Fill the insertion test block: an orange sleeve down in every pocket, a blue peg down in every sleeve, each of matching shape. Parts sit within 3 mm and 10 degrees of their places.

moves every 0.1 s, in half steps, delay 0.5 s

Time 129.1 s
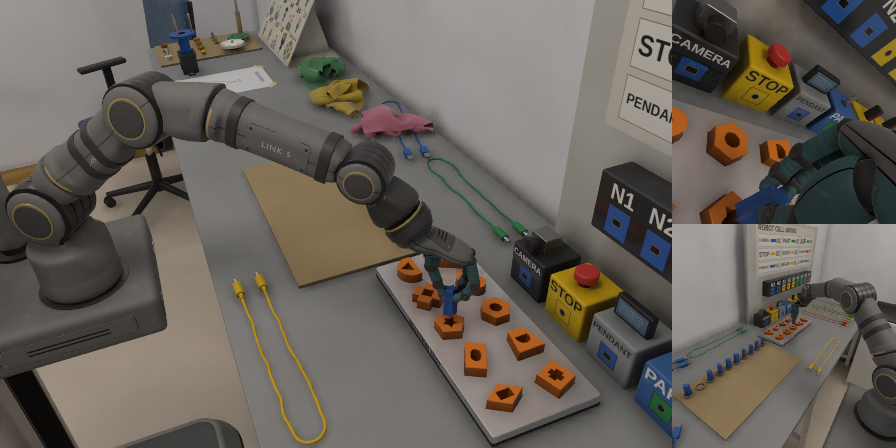C535 R532637401503600500595497468006t512530604i521547606m505549605e432574429

R500514500
R500514500
R500512500
R500512500
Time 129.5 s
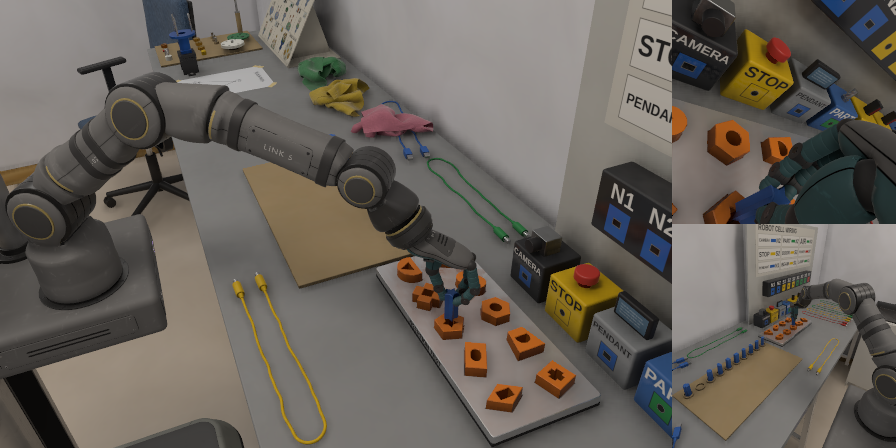C535 R532639401503600500594497466006t512529604i521547606m505548605e433575430

R500512500
R500514500
R500514500
R500514500
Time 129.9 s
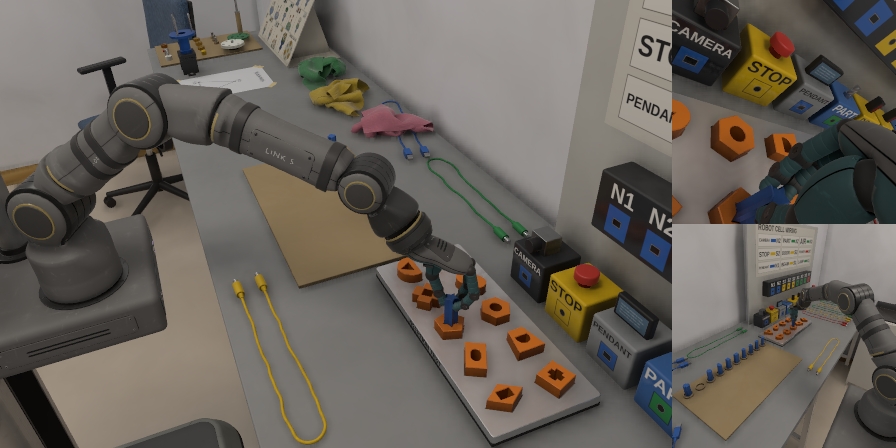C535 R532642401504600499594496465006t512529604i521547606m505548605e433575430

R500512500
R500512500m500497499
R500512500
R500514500
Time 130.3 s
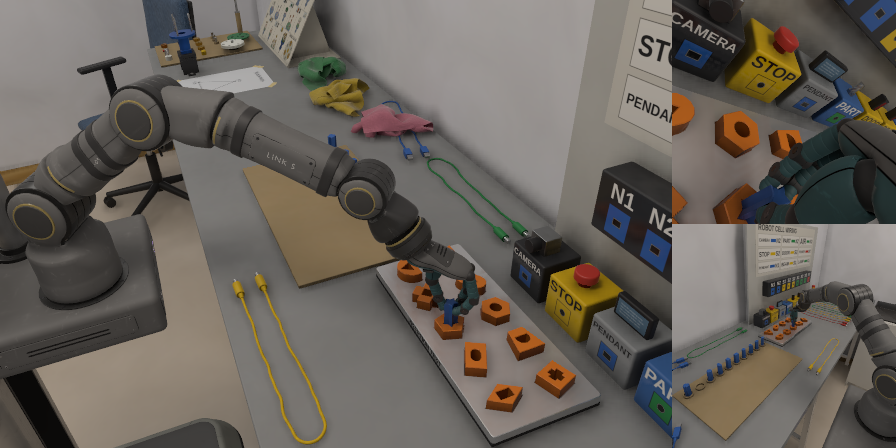C535 R532644401504600499594496465006t512529604i521547606m505548605e433576430

R500514500
hold
hold
hold
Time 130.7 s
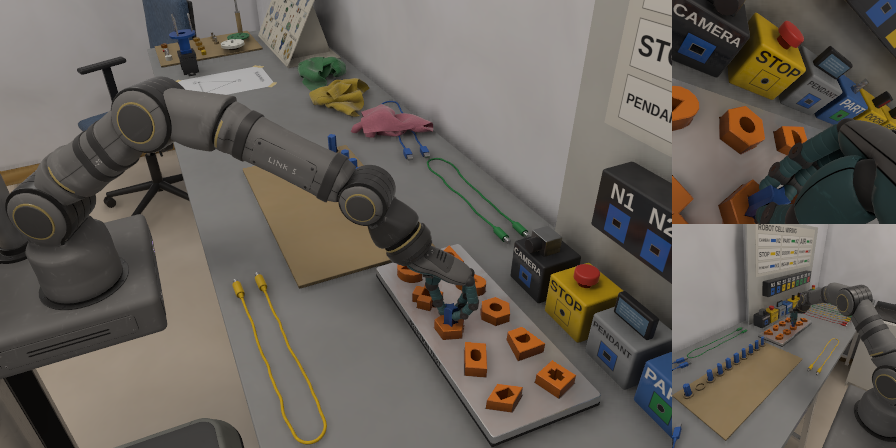C535 R532646401504600499594496465006t512529604i521547606m505549605e434576430

Rt502509498i498494498m500497499
R500498500t501503499i499498499m500499499
Rt500499500i500501500m500501500
R500494500t500499500i500501500
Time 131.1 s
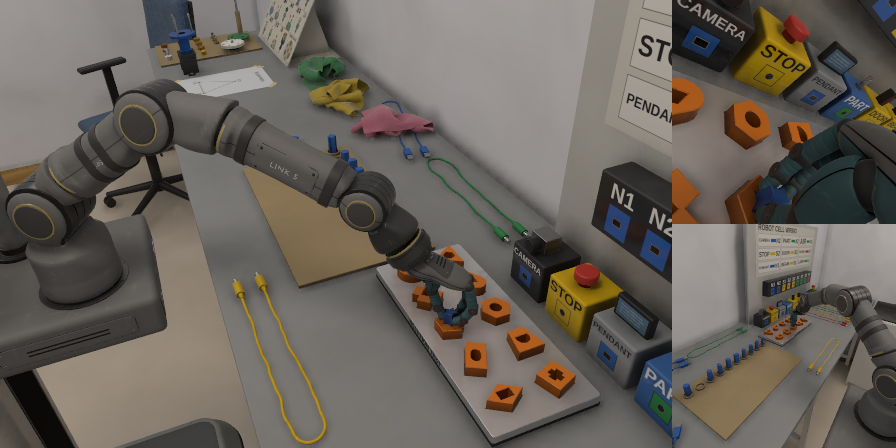C535 R532648401504600499594496465006t512529604i521547606m506549605e434577430

R500476500t500498500i500502500m500502500
R499458506t500498500i500502500m500503500
R491448536502498501500t500494500i500507500m500506500
R483452572501496503500t501493500i500510500m500508500
R475466610501492503500
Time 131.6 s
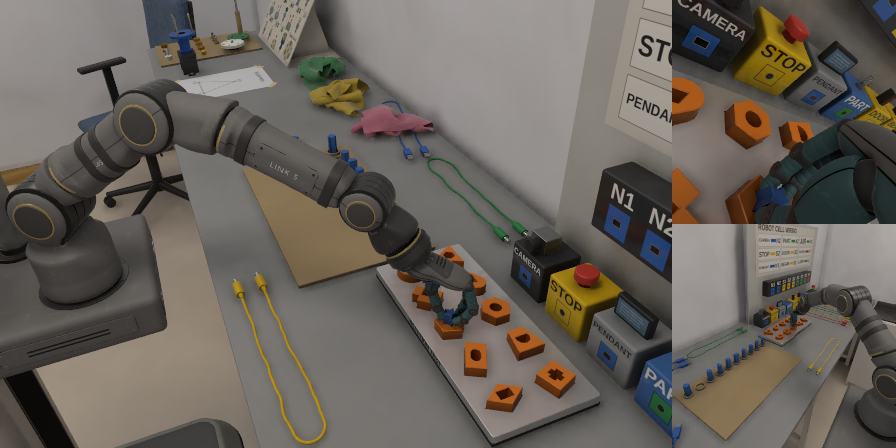C535 R532648401504600499594496465009t512528605i521549606m506550605e434577430

R469484636501490503500
R465496650501490503500i499501500
R464502656501490503500
R464504656501490503500
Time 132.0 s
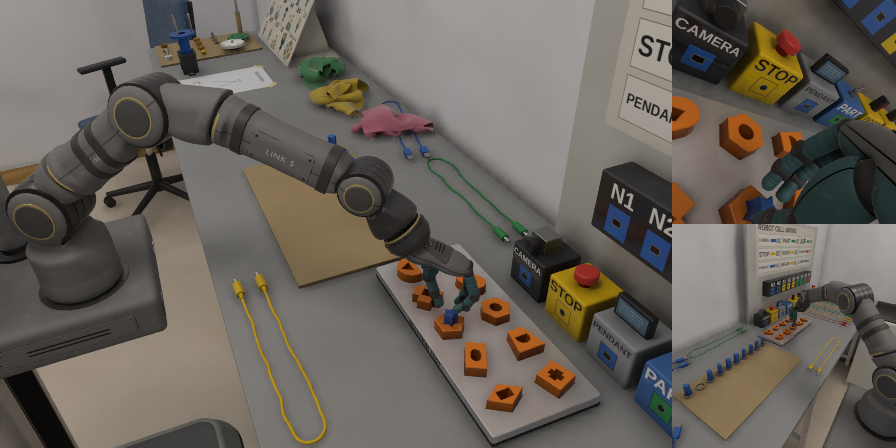C535 R531641405504600500594497466019t512523605i521555606m506555605e432573433

R463504655501490503500
R463504655499490502500
R463504655498490504500
R465502654500490504500
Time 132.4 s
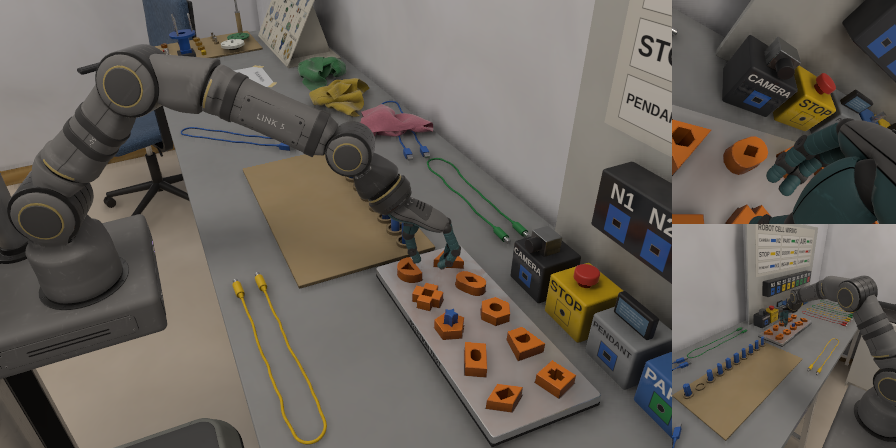C535 R526639429502600500596498471026t513520605i520559606m506559605e426566444

R466502648501490503500
R470502626501490503500
R476502595
R486502557
